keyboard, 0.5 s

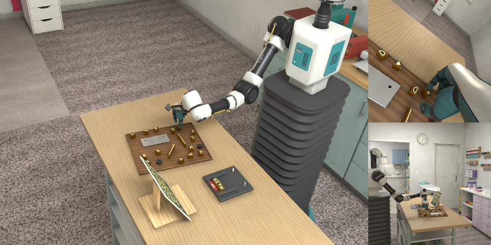R 18 1133 1460, 0 100 0, -40 0 92, 17, tips 15 24 124, 15 69 125, 6 43 74, -10 40 66, -22 40 59. Base. Camera 1204, 3 61 79, 100 -4 0

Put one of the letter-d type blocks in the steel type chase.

> a11 f11 w2 e1 B 0 0 0.1
